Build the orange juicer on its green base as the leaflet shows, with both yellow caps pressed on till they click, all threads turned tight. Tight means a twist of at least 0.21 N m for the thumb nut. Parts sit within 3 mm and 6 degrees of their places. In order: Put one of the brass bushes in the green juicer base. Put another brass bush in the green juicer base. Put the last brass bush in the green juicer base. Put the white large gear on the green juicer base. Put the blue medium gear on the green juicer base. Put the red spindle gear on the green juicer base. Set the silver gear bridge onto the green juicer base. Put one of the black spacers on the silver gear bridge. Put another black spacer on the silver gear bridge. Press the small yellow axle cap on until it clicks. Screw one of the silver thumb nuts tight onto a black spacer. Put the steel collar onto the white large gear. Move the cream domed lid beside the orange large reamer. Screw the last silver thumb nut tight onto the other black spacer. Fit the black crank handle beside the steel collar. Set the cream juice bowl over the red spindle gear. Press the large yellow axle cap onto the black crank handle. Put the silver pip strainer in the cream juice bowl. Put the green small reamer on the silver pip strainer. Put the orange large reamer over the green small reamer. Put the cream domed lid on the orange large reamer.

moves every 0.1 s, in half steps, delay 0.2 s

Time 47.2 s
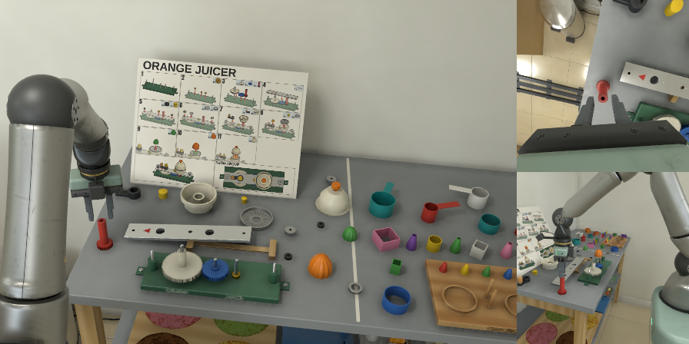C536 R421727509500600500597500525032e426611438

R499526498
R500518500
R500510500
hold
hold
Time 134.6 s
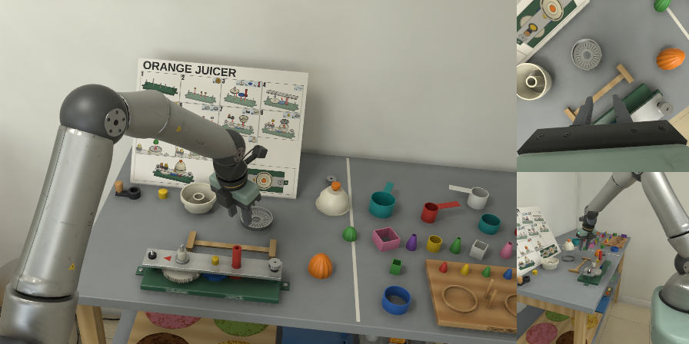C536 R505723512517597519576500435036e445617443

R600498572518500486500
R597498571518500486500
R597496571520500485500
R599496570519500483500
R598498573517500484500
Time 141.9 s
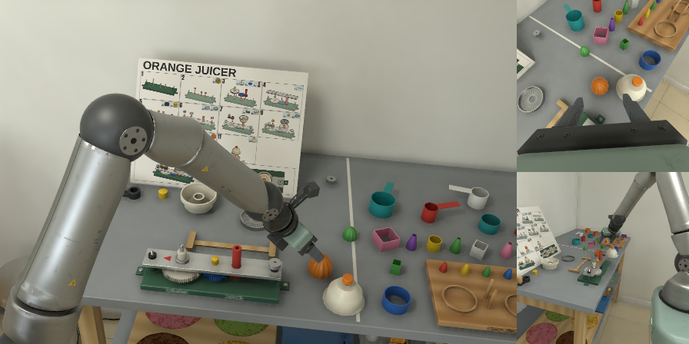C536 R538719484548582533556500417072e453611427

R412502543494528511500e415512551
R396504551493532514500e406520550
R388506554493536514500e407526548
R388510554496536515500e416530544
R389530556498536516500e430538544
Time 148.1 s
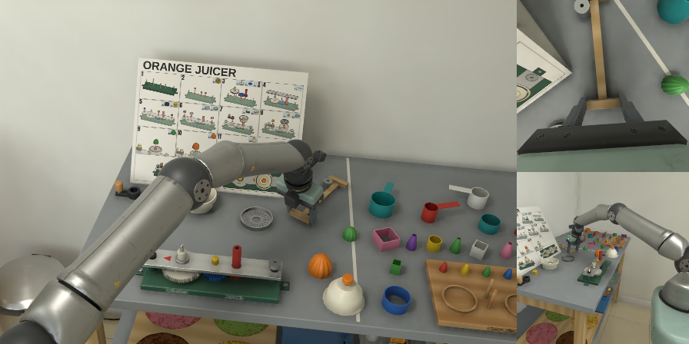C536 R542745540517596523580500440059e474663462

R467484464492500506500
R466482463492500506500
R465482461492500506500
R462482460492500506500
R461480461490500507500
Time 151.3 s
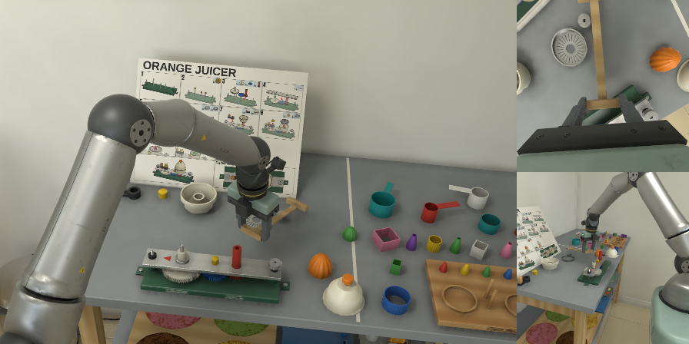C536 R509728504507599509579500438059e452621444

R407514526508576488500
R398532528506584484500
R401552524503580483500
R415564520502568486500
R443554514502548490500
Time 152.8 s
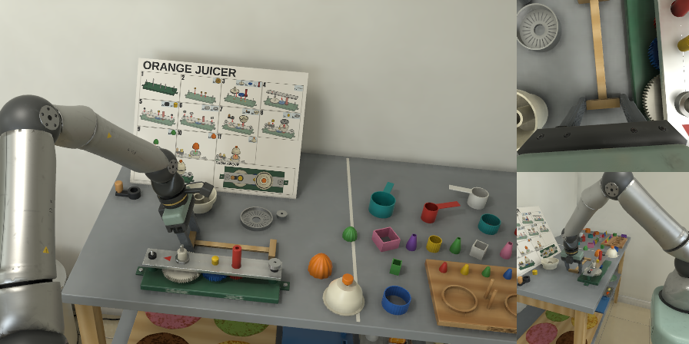C536 R474747513531595497490500401072e410633462

R500498500
R500488500
R500474500
R500464500
R503462501
R511476504500498500500
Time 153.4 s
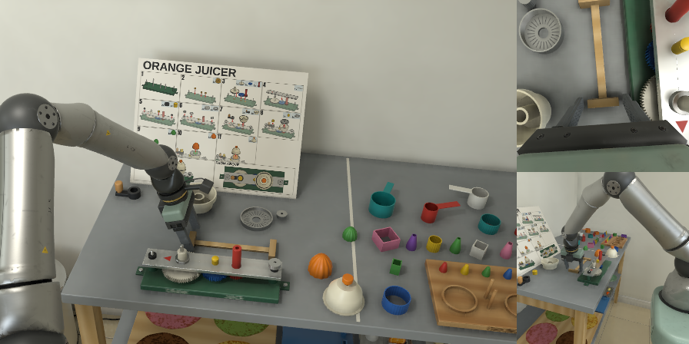C536 R474743513531595497490500401072e410632461

R520490511499492503468
R542498521500486504500
R565500533501480506500
R586502541500474509500
R598502548499470512500
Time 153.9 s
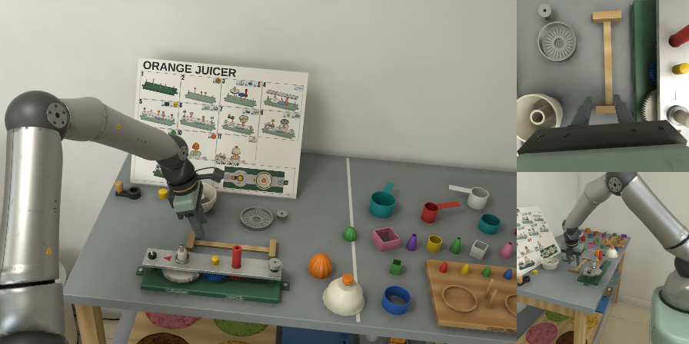C536 R481738517529596499497500400040e415630460

R603502550499468512500
R603500550500466511500
R603500550499466512500
R603500549499468512500
R591502543498472510500
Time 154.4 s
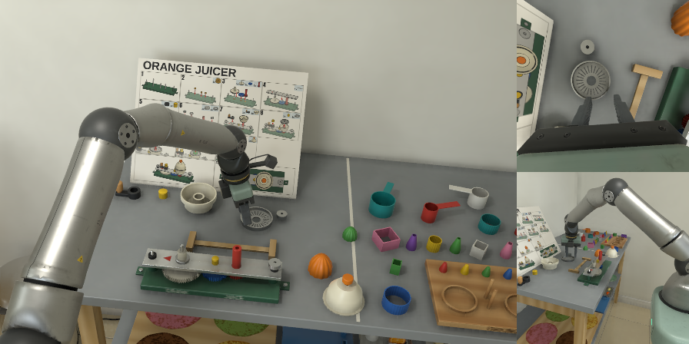C536 R508738531518598505527500404040e442640465

R577504536499476507500
R553512527500482504500
R531518517499490503500
R513510510500496500500
R503504503
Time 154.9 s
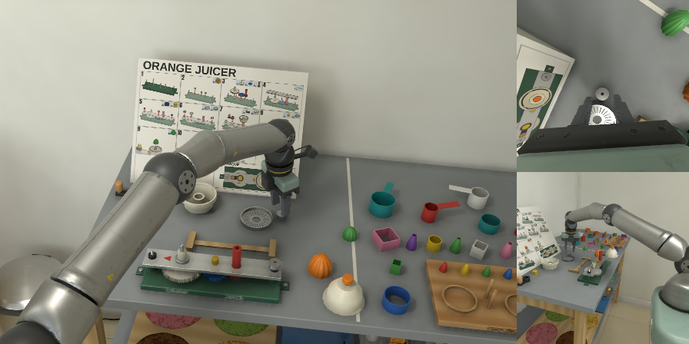C536 R529740540509599505548500412040e467664467

hold
hold
R501514502
R503524501
R503528501
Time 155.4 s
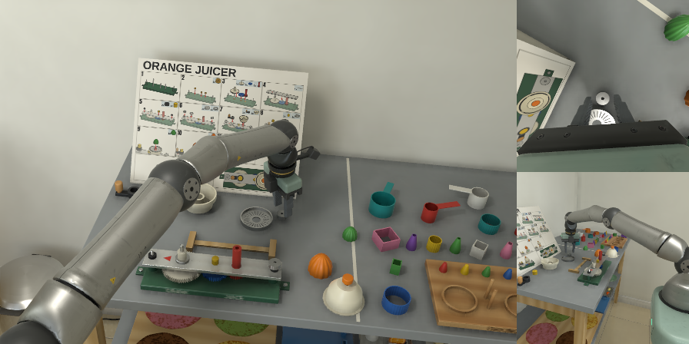C536 R530741541509599505549500413040e469668468

R500520500
R500512500
hold
hold
R500500500500500500477
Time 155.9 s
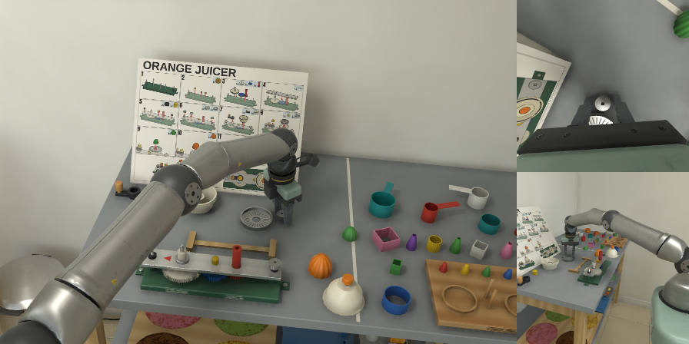C536 R530747541509599505549500413040e470671468

hold
hold
hold
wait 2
R500486500
R497470499
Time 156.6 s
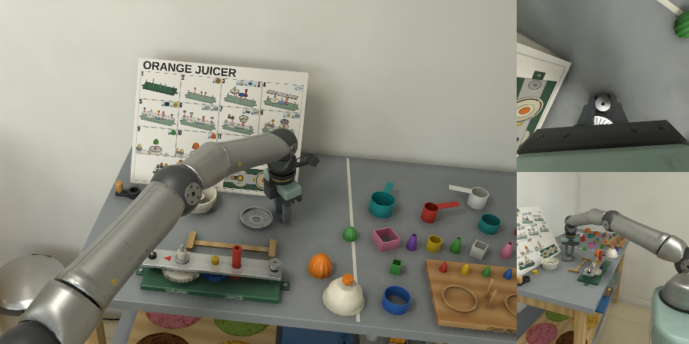C536 R530747541509599505549500413026e470671468

R489446494
R477430484
R456420469
R432426456e430378476
R414446444e417380467
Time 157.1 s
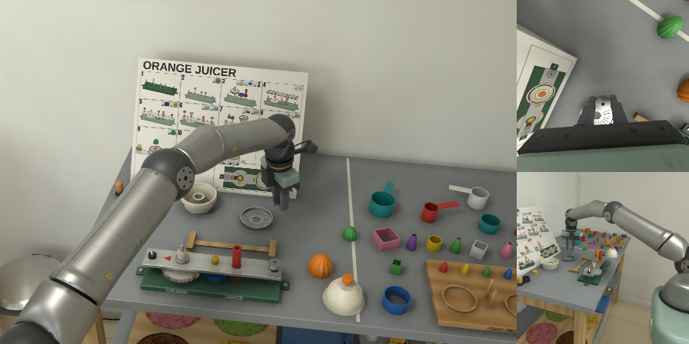C536 R526734539509599505549500413026e466661467

R405470435
R401486430
R400496433
R400500433
R402500432
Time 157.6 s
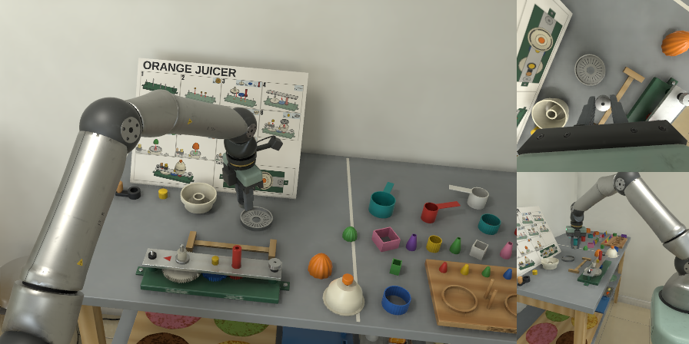C536 R502723522510599506549501413026e446630456

R402500432
R401500435
R400500433
R403500434
R412502440
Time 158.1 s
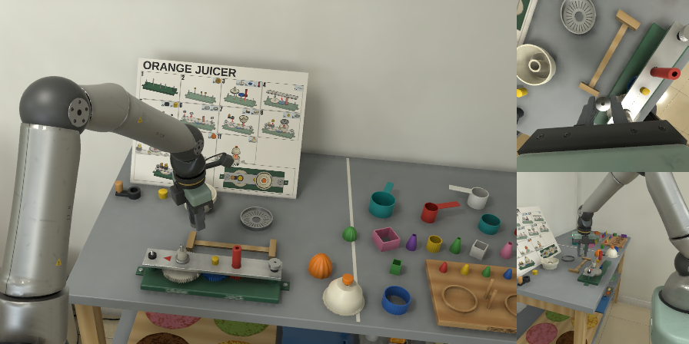C536 R474724503510599506549500413026e430613440

R425504450
R448510466
R470514481
R487512490
hold
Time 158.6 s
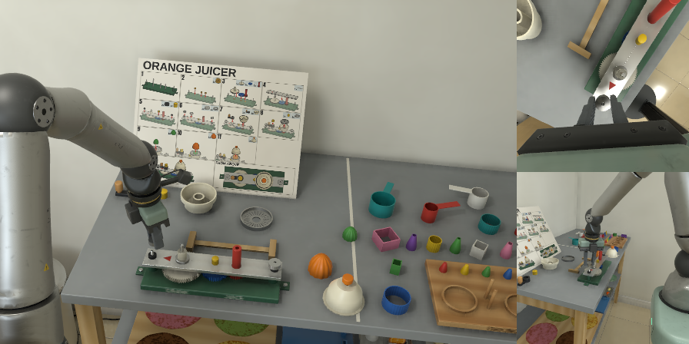C536 R455725489510599505549500413026e421605426

R500500500
hold
hold
R500508500
R500516500
R500516500
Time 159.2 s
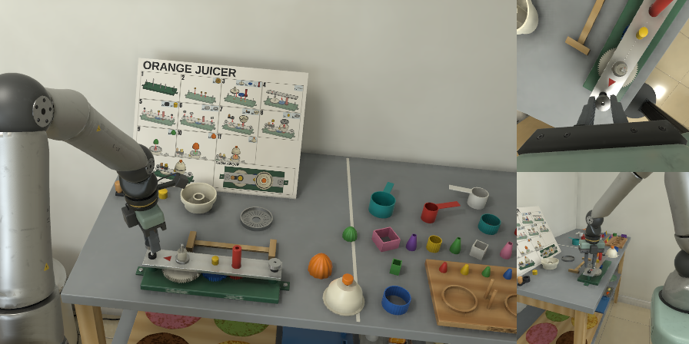C536 R454726488509599505549500413026e421605426

R500512500
R500510500
R500512500
R500508500
hold
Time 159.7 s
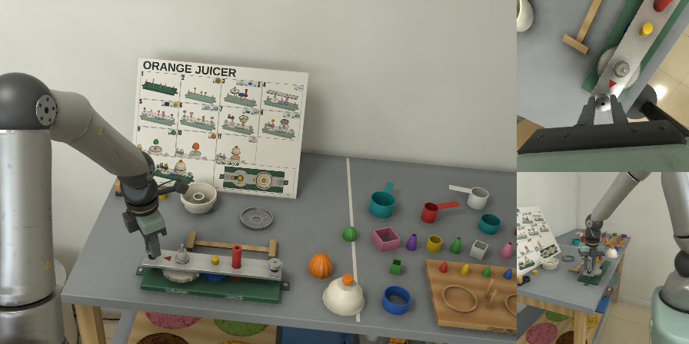C536 R454730488509599505549500413026e421606429

hold
R500502500500498500510
R500502500500498500508
hold
R500500500
R500500500496502506500
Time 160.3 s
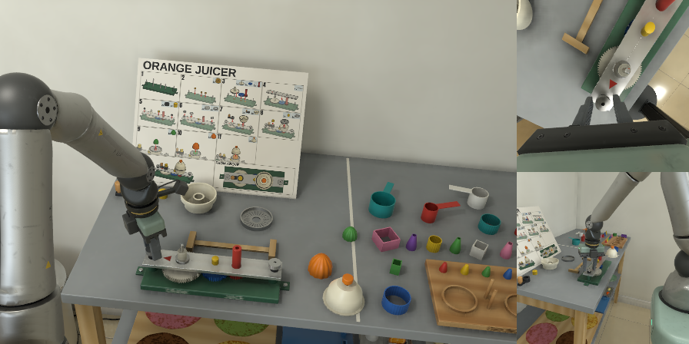C536 R454731488509599505550500413034e421606429

R497500499491502515500
R497500499491476515500
R497498499495432509500
R497500499499404503500
R500500500500396500500
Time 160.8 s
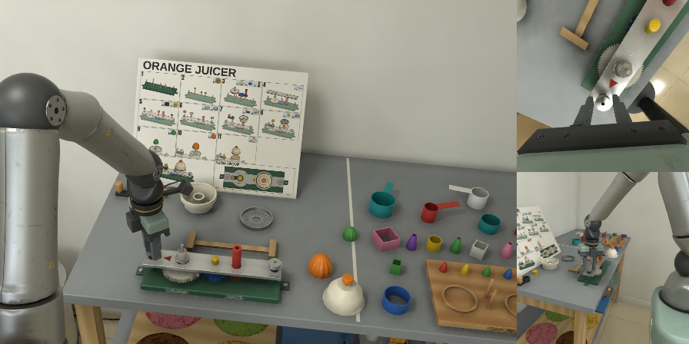C536 R453731488501600501555500417034e424607431

R500500500500396500500
R500500500500396500500
R500500500500396500500
R500500500500396500500
R500500500500394500500
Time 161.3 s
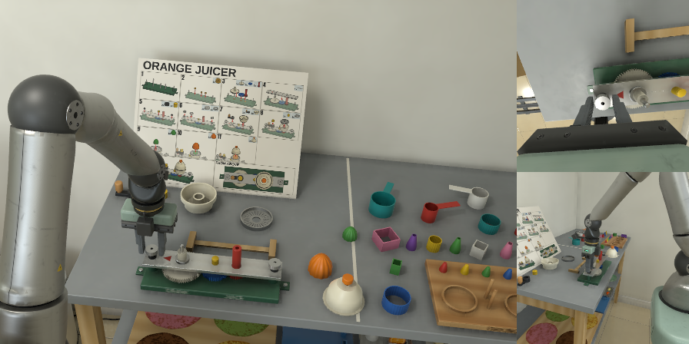C536 R453731488500600500600500498034e431607429

R500500500500396500500
R500500500500396500500
R500500500500396500500
R500500500500396500500
R500500500500396500500
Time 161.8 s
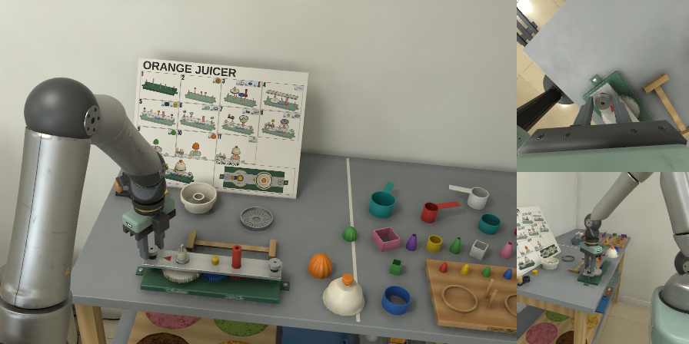C536 R453731488500600500555500584034e437607427

R500500500502396499500
R500500500502394499500
R500500500500420500500
R500500500500464500500
hold
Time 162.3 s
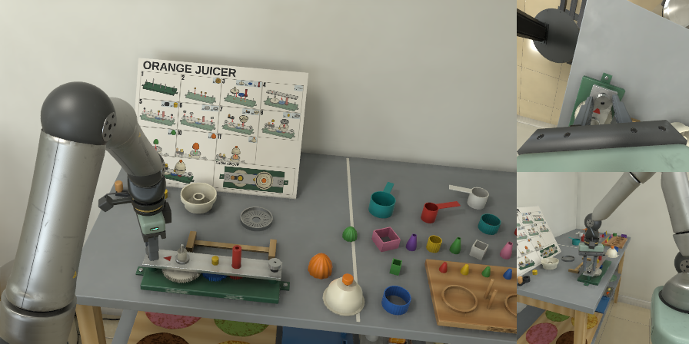C536 R453731488500600500458500591034e443607426

R500500500500500500500
hold
R500500500500500500483
hold
hold
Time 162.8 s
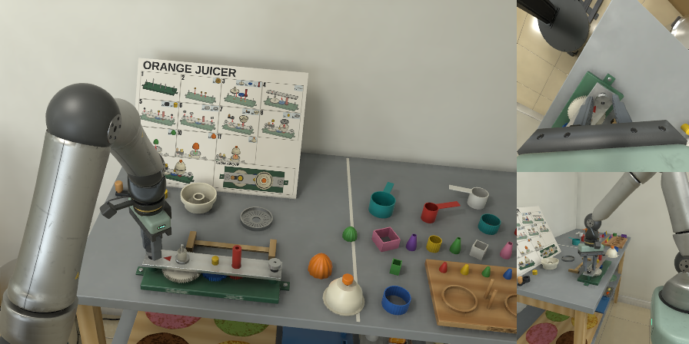C536 R453731488500600500444500583034e445607425

hold
R500500500500526500500
R500500500500572500500
R500500500500602500500
R500500500500610500500e469498509
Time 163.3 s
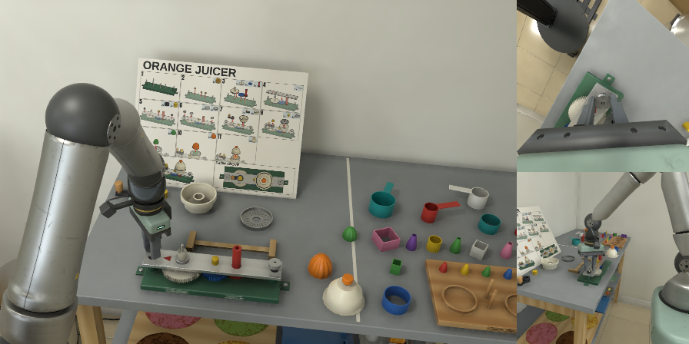C536 R453731488500600500450500587027e444607425

R500500500500612500500
R500500500500612500500
R501500502500610500500
R501500502500612500500
R501500502500612500500
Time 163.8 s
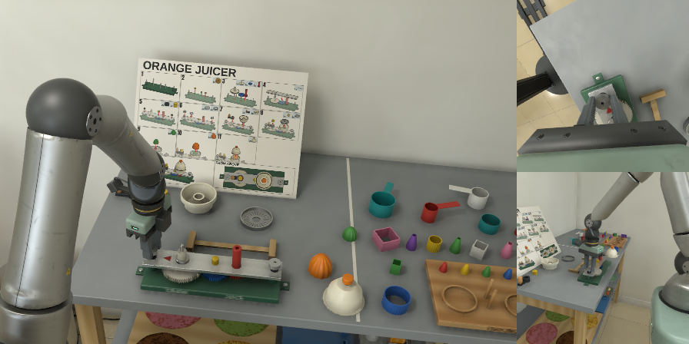C536 R453731488500600500549500587027e437607427

R501500502500612500500
R501500502500612500500
R501500502500612500500
R501500502500610500500
R501500502500610500500
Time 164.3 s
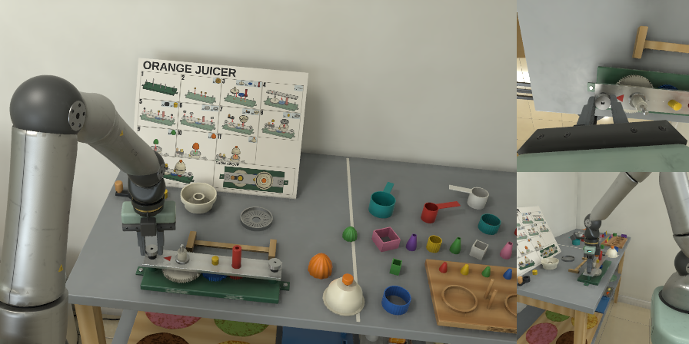C536 R453731488500600500600500498027e431607430

R501500502502612499500
R501500502502612499500
R501500502500612500500
R501500502500612500500
R501500502500612500500
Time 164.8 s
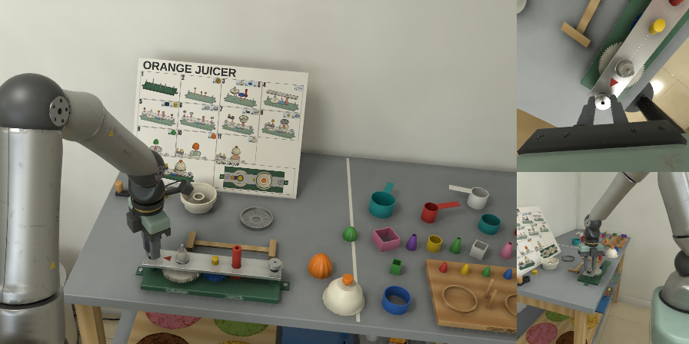C536 R453731488500600500546500411027e424608432

R501500502500610500500e464508514
R501500502500612500500
R501500502500612500500
R500500500500612500500
R500500500500612500500
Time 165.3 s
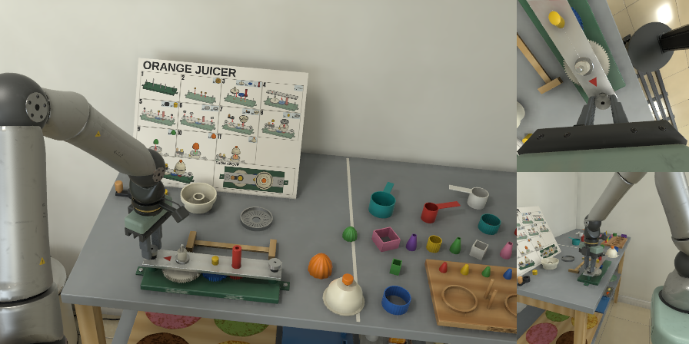C536 R453731488500600500443500418027e416609435

R500500500500584500500
R500500500500540500500
hold
hold
R500500500500498500510
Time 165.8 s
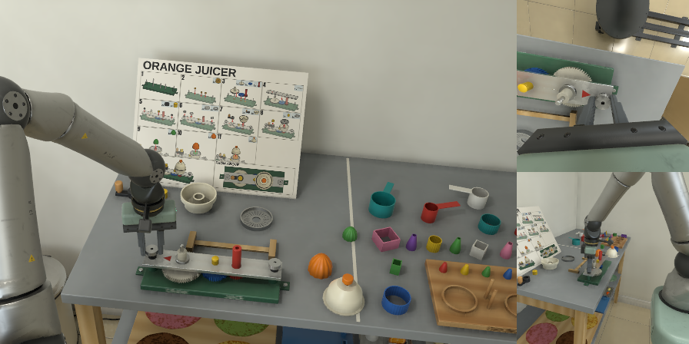C536 R453731488500600500401500485027e408612437

R500500500500498500507
hold
hold
R500500500500492500500
R500500500500454500500
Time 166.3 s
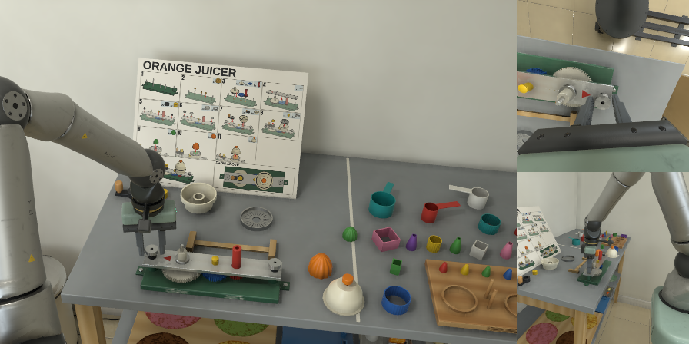C536 R453731488500600500401500485034e408612437

R500500500500410500500
R502500499500392500500
R500500500500390500500
R500500500500388500500
R500500500500388500500
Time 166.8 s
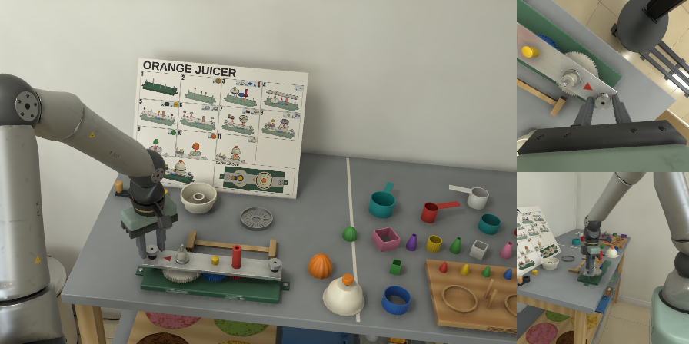C536 R453731488500600500425500434034e414610435

R500500500500388500500
R500500500500388500500
R500498500500388500500
R500500500500390500500
R500500500500390500500
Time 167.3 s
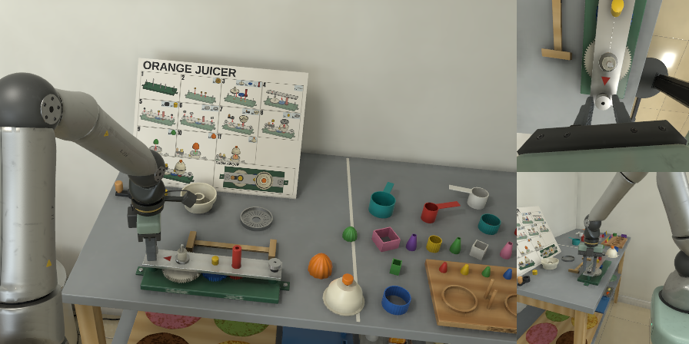C536 R453731488500600500523500403034e423608432

R500500500500388500500
R500500500500388500500
R500500500500388500500
R500500500500390500500
R500500500500390500500
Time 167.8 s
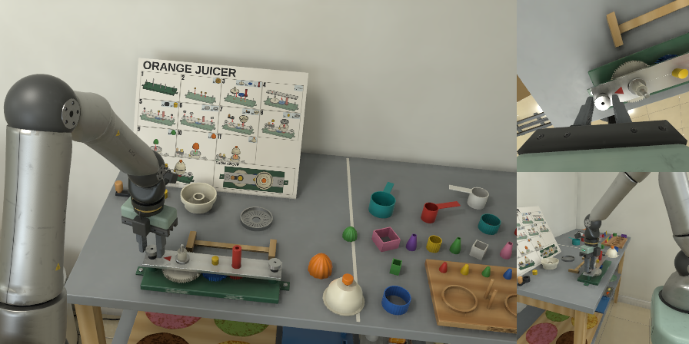C536 R453731488500600500597500474034e430607430

R500500500500388500500
R500500500500388500500
R500500500500388500500
R500500500500390500500
R500500500500390500500
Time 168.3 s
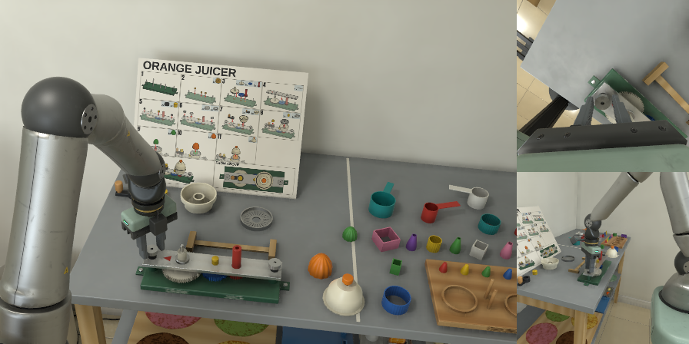C536 R453731488500600500569500572034e436607428

R500500500500388500500
R500500500500388500500
R500500500500398500500
R500500500500436500500
hold
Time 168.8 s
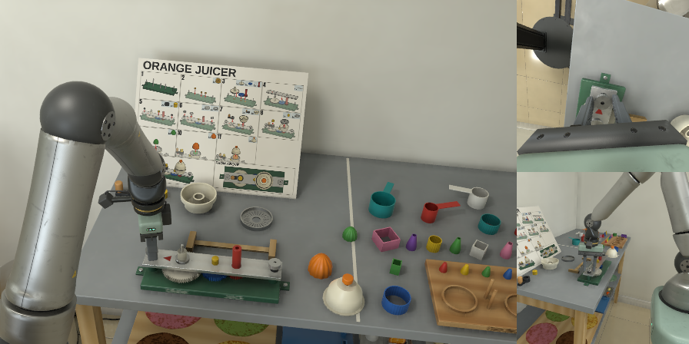C536 R453731488500600500469500595034e443607426

hold
hold
R500500500500500500483
hold
hold
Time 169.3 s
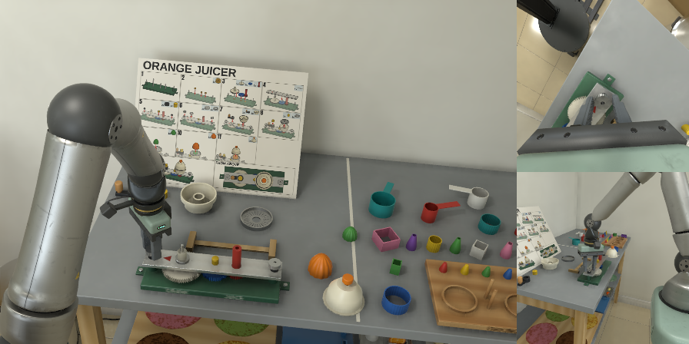C536 R453731488500600500444500583034e445607426

hold
R500500500500526500500
R500500500500572500500
R500500500500602500500
R500500500500610500500e469496509
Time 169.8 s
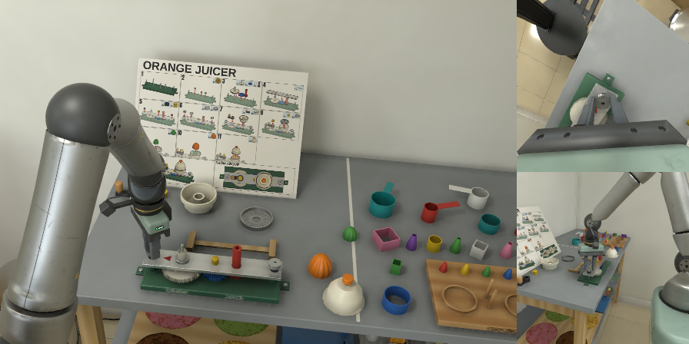C536 R453731488500600500457500590026e444607426

R500500500500612500500
R501500502500612500500
R501500502500612500500
R501500502500612500500
R501500502500610500500
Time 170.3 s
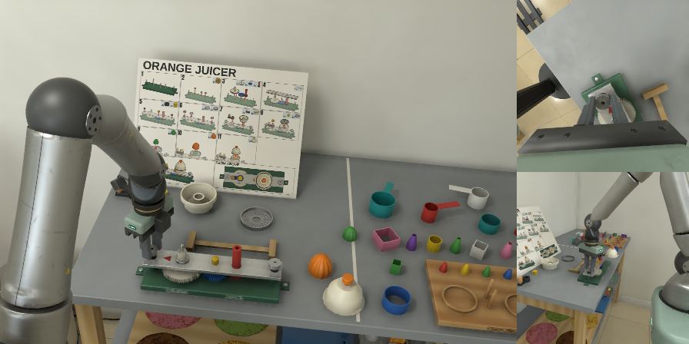C536 R453731488500600500558500581026e437607428

R501500502500612500500
R501500502500612500500
R501500502500610500500
R501500502500610500500
R501500502500612500500
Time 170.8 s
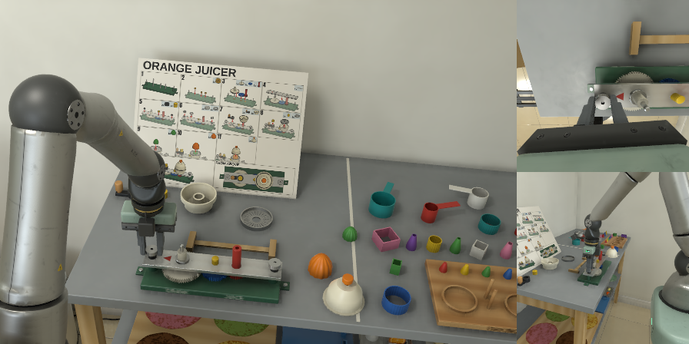C536 R453731488500600500599500487026e431607430

R501500502500612500500
R501500502500612500500
R501500502500612500500
R501500502500610500500
R501500502500612500500
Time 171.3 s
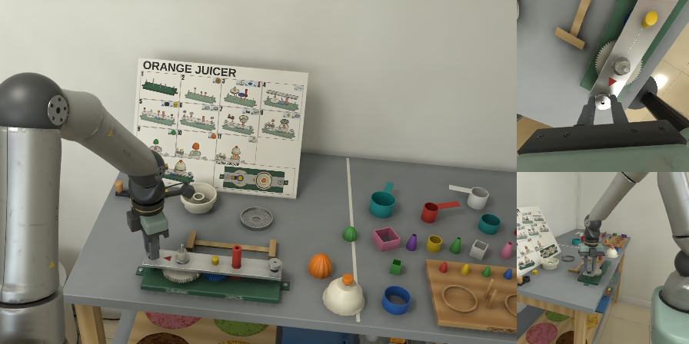C536 R453731488500600500536500407026e424607432

R501500502500612500500
R501500502500612500500
R501500502500610500500e461512515
R500500500500612500500
R500500500500612500500
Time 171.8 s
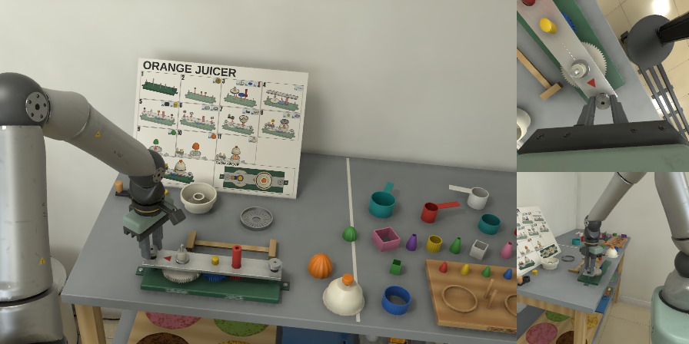C536 R453731488500600500435500424026e417609435

R500500500500586500500
R500500500499540498500
hold
R500500500500500500500
hold
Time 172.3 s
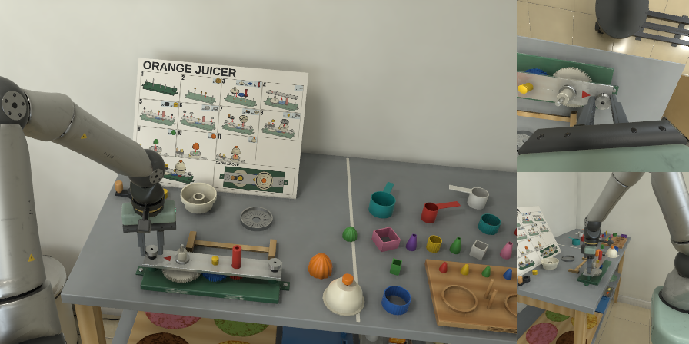C536 R453731488500600500401500486026e408612438

hold
R500500500500500500510
R500500500500500500508
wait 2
R500500500500474500500
R500500500500428500500
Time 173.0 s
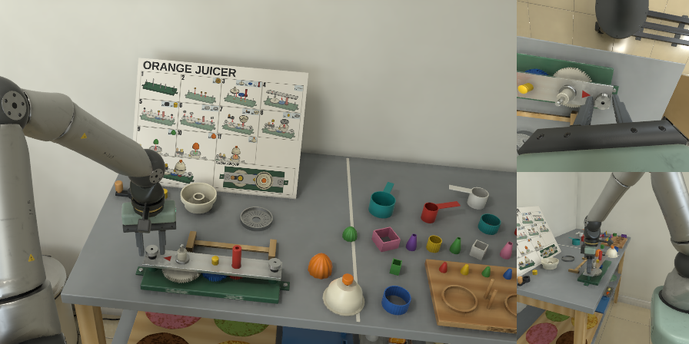C536 R453731488500600500401500486034e408612438

R502500499500398500500
R500500500500390500500
R500500500500388500500
R500500500500388500500
R500500500500390500500
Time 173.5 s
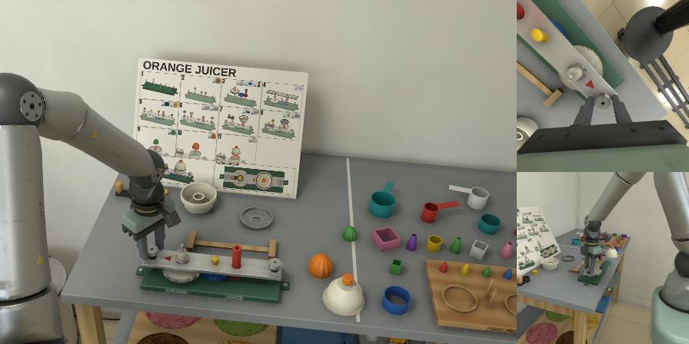C536 R453732488500600500441500419034e415610435

R500500500500390500500
R500500500500388500500
R500500500500388500500
R500500500500390500500
R500500500500390500500
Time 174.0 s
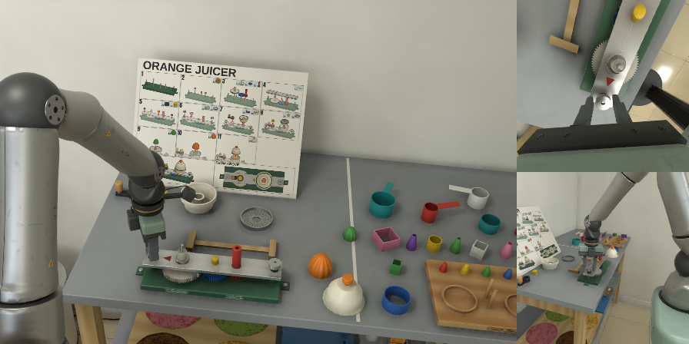C536 R453732488500600500543500410034e423608432

R500498500500388500500
R500500500500388500500
R500500500500390500500
R500500500500390500500
R500500500500388500500
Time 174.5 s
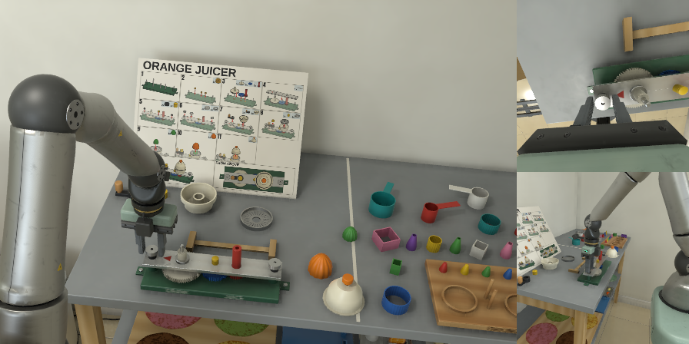C536 R453732488500600500600500495034e431607430

R500500500499388498500
R500500500499388498500
R500500500500390500500
R502500499500390500500
R500500500500388500500
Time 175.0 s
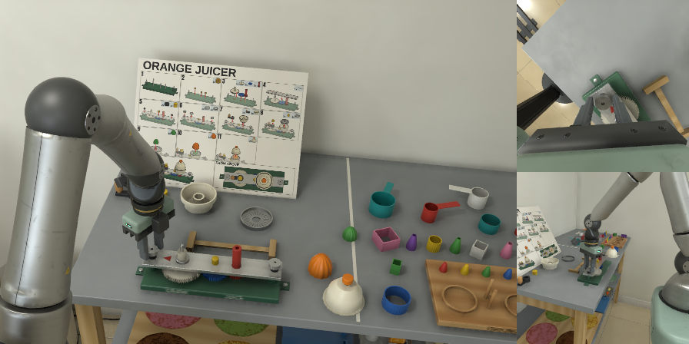C536 R453731488500600500552500586034e437607428

R500500500500388500500
R500500500500390500500
R500500500500414500500
R500500500500460500500
hold
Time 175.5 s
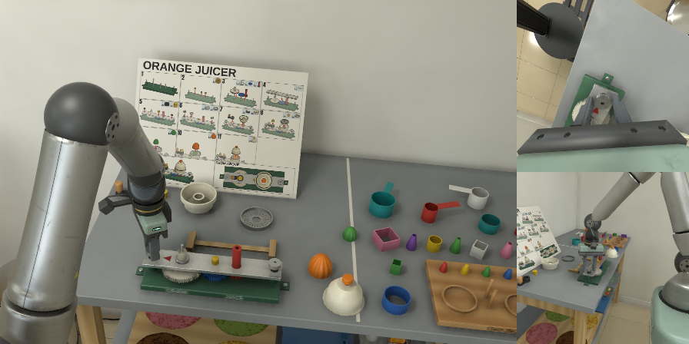C536 R453731488500600500452500588034e444607426

hold
hold
R500500500500500500483
hold
hold
hold
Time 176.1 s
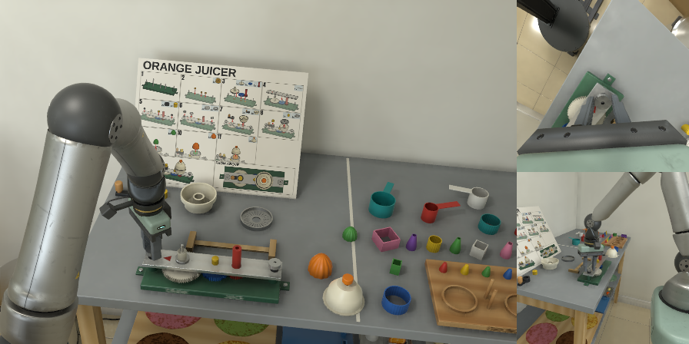C536 R453731488500600500443500582026e445607426

R500500500500526500500
R500500500501572502500
R500500500501602502500e471498508
R500500500500610500500
R500500500500612500500
